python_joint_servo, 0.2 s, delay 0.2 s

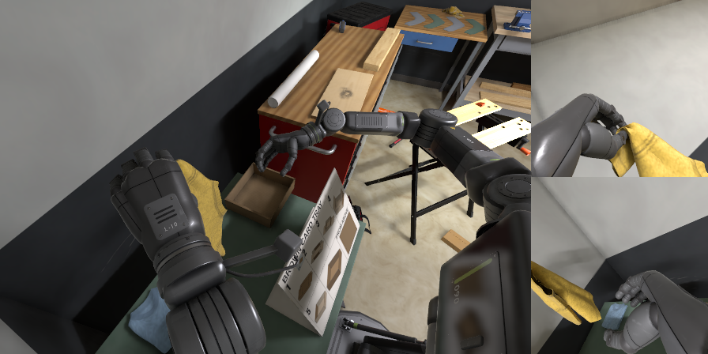R joints 59 65 -58 99 130 -32 25, 514 -186 1181, -6 95 -31, 100 6 0, 51, tips 15 14 124, 21 80 125, 4 80 125, -13 80 121, -27 83 109. L joints 62 12 -11 111 36 -68 9, 553 85 1417, 73 -46 -51, -44 26 -86, 0, tips 16 -47 121, 22 -61 125, 4 -59 125, -12 -55 122, -27 -56 109. Torso joints 396. Base. Camera 308 229 1689, 31 -57 -76, -89 -46 -2
right.servo_j([1.022, 1.129, -1.004, 1.719, 2.271, -0.563, 0.429])
right.gripper.move(0.051)
right.move_thumb(0.015, 0.014, 0.124)
right.move_index(0.021, 0.080, 0.125)
right.move_middle(0.004, 0.080, 0.125)
right.move_ring(-0.013, 0.080, 0.121)
right.move_little(-0.027, 0.083, 0.109)
left.servo_j([1.075, 0.218, -0.197, 1.937, 0.631, -1.181, 0.154])
left.gripper.move(0.000)
left.move_thumb(0.016, -0.047, 0.121)
left.move_index(0.022, -0.061, 0.125)
left.move_middle(0.004, -0.059, 0.125)
left.move_ring(-0.012, -0.055, 0.122)
left.move_little(-0.027, -0.056, 0.109)
torso.move(0.396)
base.move(0.000, 0.000, 0.000)

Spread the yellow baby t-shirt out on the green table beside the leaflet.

right.servo_j([1.023, 1.129, -1.004, 1.720, 2.270, -0.563, 0.431])
right.move_index(0.021, 0.079, 0.125)
right.move_middle(0.004, 0.079, 0.125)
right.move_little(-0.028, 0.082, 0.109)
left.servo_j([1.078, 0.223, -0.202, 1.937, 0.629, -1.170, 0.158])
left.move_thumb(0.018, -0.064, 0.112)
left.move_index(0.020, -0.046, 0.120)
left.move_middle(0.004, -0.051, 0.122)
